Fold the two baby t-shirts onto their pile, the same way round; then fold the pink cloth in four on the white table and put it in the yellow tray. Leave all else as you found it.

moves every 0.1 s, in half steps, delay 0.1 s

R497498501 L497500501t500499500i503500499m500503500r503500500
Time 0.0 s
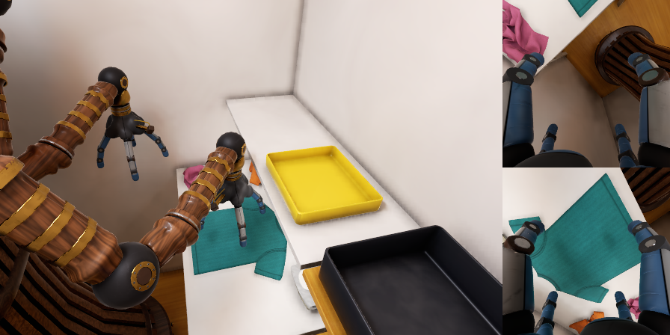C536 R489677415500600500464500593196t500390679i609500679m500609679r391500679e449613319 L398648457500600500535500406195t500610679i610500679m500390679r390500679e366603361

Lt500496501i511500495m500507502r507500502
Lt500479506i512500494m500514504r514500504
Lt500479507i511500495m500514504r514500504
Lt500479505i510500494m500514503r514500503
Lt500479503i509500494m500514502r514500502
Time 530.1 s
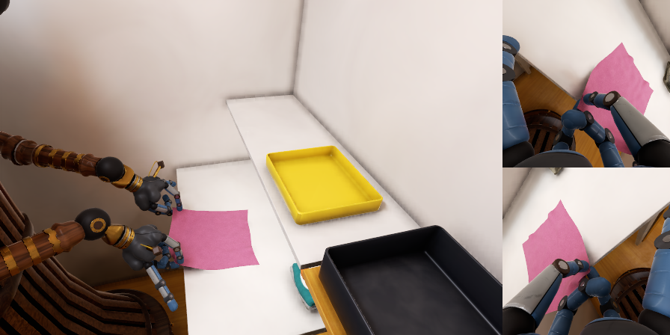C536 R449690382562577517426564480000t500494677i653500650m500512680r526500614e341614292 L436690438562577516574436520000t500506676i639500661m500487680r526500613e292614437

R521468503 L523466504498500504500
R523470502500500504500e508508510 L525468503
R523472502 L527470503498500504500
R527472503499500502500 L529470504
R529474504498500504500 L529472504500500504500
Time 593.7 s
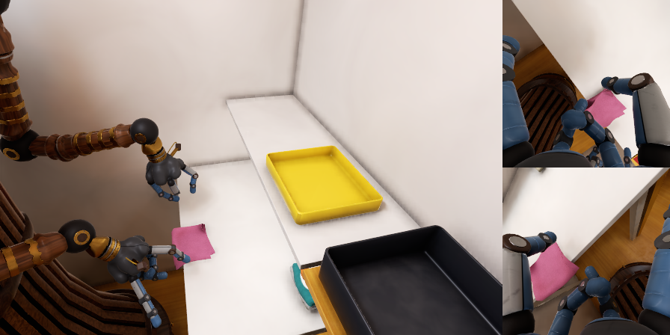C536 R438698377562577516425564483075t500415679i653500650m500510679r526500614e333609288 L437676443526596505584475548042t500552679i639500661m500491679r526500613e316624440

R474530558500496496500e557532495 L484474559498488486500
R477532560499496497500e558534508 L487476553498488486500
R482532560499498497500e551530523 L490478551496488485500
R486530560e559532524 L493480545495488487500
R489528554500498500500e553528524 L497482536494488489500
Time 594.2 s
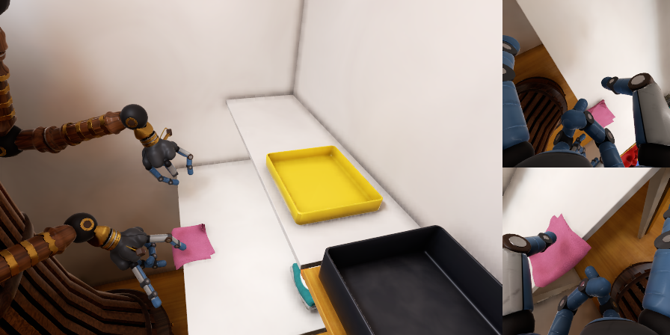C536 R432706393564575517428567481075t500415679i653500650m500510679r526500614e348617292 L435669458538592505574466558042t500552679i639500661m500491679r526500613e307621439

R491524544500498500500 L500486529493490490500
R495516531500498500500 L500490520495494491500
R496510523 L500494511498496495500
R498506510 L498496504
hold
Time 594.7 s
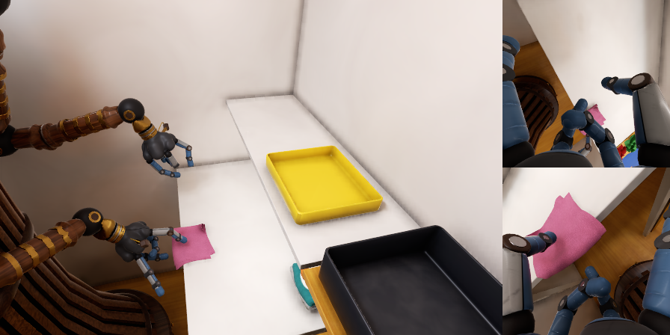C536 R431710402565574517428567480075t500415679i653500650m500510679r526500614e354621297 L435667463543590504569464564042t500552679i639500661m500491679r526500613e304620438

R501500498
hold
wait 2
L502500496
hold
hold
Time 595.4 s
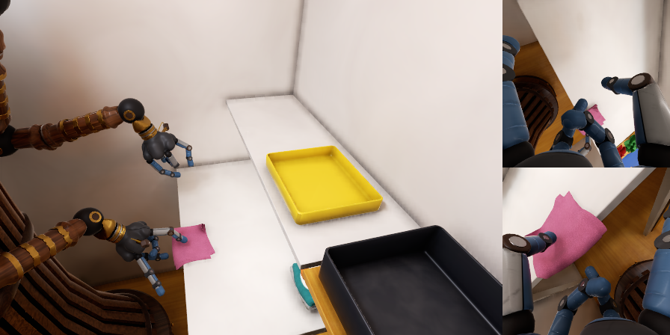C536 R431711402564575518428567480075t500415679i653500650m500510679r526500614e355621297 L435667463543590504569464564042t500552679i639500661m500491679r526500613e305620438

hold
R502500501501500498500
R506500501
R510500502502500496500
R514500502501500494500
R518500504501500494500
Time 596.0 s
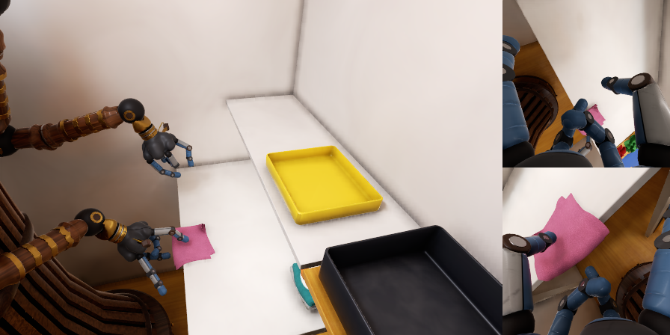C536 R433711402567572518430569481075t500415679i653500650m500510679r526500614e356622298 L435667463543590504569464563042t500552679i639500661m500491679r526500613e305620438

R522500505502500495500
R522498505503500493500
R523496504501500492500
R521490503502500490500
R516486503504500491500
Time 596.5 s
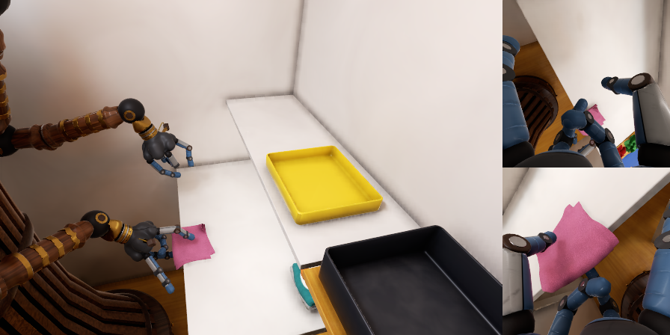C536 R440710404572567519435574482075t500415679i653500650m500510679r526500614e358623300 L435667463543590504569464563042t500552679i639500661m500491679r526500613e305620438

R510482502504500491500
R506478501502500490500
R501480498501500492500
R499482497502500495500
R500486500502500496500
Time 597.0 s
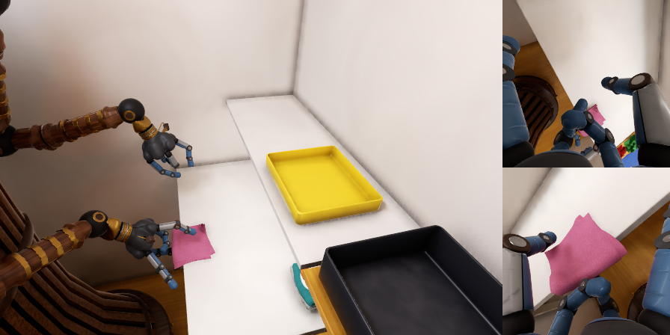C536 R441704405576562521441579484075t500415679i653500650m500510679r526500614e357622298 L435667463543590504569464563042t500552679i639500661m500491679r526500613e305620438

R500490500
R501496498501500498500
R499498497
hold
hold
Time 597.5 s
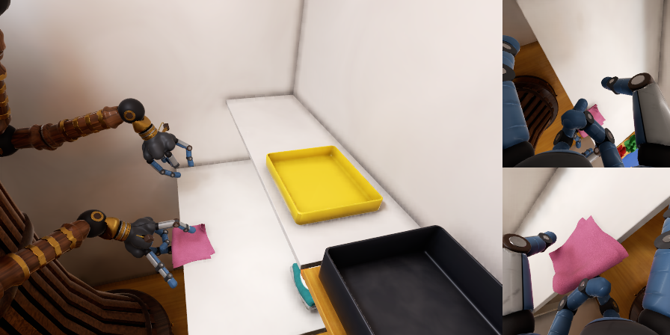C536 R442703405577561521442580484075t500415679i653500650m500510679r526500614e357622298 L435667463543590504569464563042t500552679i639500661m500491679r526500613e305620438

hold
hold
R501500498
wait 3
Rt500522500
Rt500510504
Rt500508504
Rt500508503
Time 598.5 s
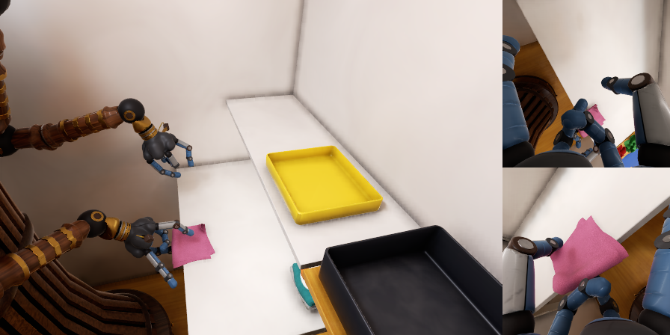C536 R442703405577561521442580484063t500427682i653500650m500510679r526500614e357622298 L435667463543590504569464563042t500552679i639500661m500491679r526500613e305620438

Rt500508503
Rt500508503
Rt500508503
Rt500508502
Rt500510501
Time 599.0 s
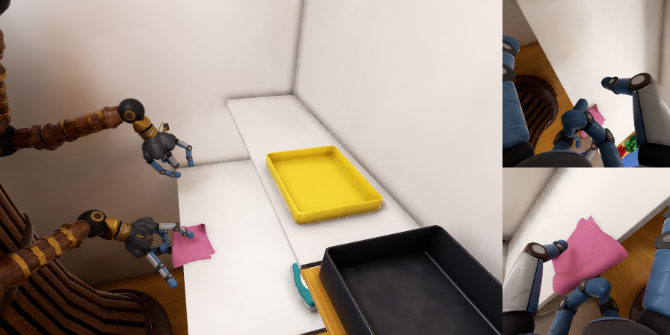C536 R442703405577561521442580484049t500441687i653500650m500510679r526500614e357622298 L435667463543590504569464563042t500552679i639500661m500491679r526500613e305620438

Rt500512500
Rt500513500
Rt500514499
Rt500515498
Rt500515497
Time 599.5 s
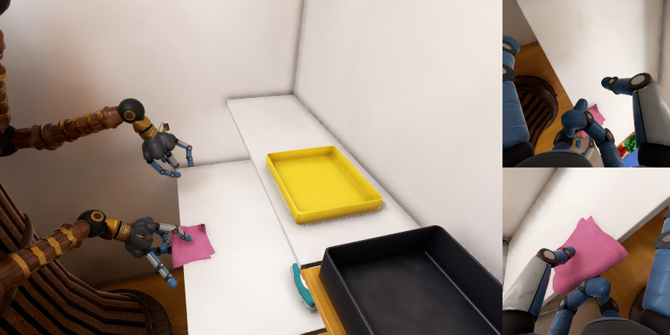C536 R442703405577561521442580484028t500462686i653500650m500510679r526500614e357622298 L435667463543590504569464563042t500552679i639500661m500491679r526500613e305620438

Rt500515497
Rt500515496
Rt500514496
Rt500515495
Rt500515494
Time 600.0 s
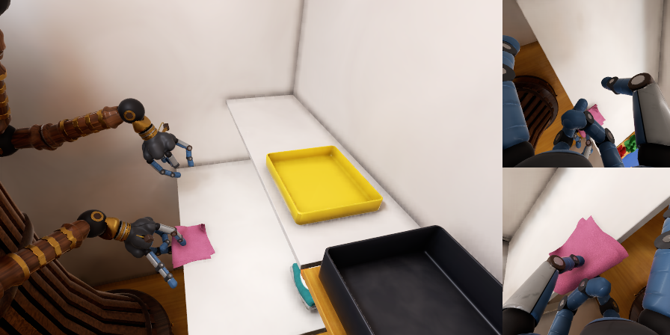C536 R442703405577561521442580484006t500484681i653500650m500510679r526500614e357622298 L435667463543590504569464563042t500552679i639500661m500491679r526500613e305620438

hold
Rt500507496
hold
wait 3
R501492498
R501486498
